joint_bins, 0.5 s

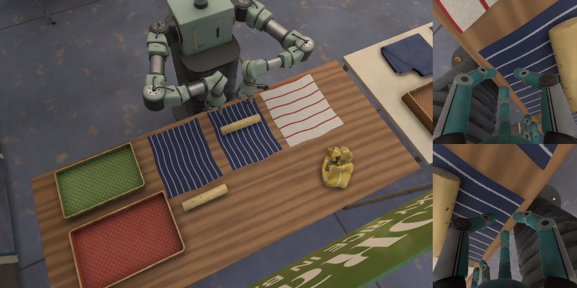R joints 97 27 -100 123 120 -97 -54, 389 -84 48, 0 0 -100, -100 3 0, 35, tips 0 -26 147, 22 12 146, -22 13 146. L joints 87 29 -88 122 -129 113 53, 394 87 49, 0 0 -100, 100 -5 0, 36, tips 0 26 147, 22 -13 147, -22 -13 147. Torso joints 251. Base. Camera 991 -363 1203, -34 16 -93, 41 91 1

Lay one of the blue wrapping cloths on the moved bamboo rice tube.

128 128 128 128 128 128 129 65 128 128 128 128 128 128 128 128 128 127 128 128 129 127 128 131 64 128 128 128 128 128 128 128 128 128 128 128 128 128
